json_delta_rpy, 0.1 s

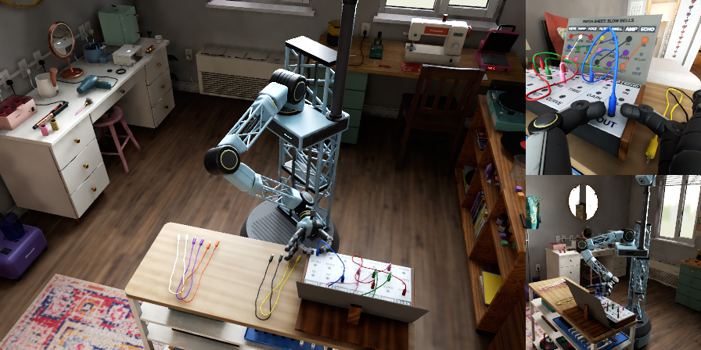R 334 546 67, 47 87 -9, 88 -48 1, 21, tips 0 -23 158, 30 124 157, 0 21 160, -30 122 160. Base. Camera 1189 1318 1410, -46 -62 -63, -80 60 0

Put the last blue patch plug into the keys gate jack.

{"arm": {"position": {"x": -0.1, "y": 0.6, "z": -0.2}, "rotation": {"roll": -4.4, "pitch": 2.5, "yaw": -0.1}, "grip": 0.13}}
